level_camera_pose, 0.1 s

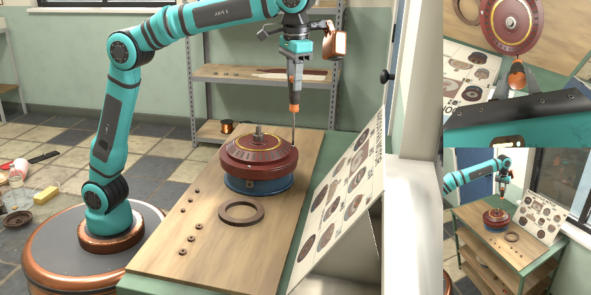R 180 336 1128, 0 100 0, -24 0 97, 31. Base. Camera 620, -1 41 91, 100 4 0
R545584532500600500476500597031 B500500500

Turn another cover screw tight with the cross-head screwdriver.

R545585532500600501534499594000
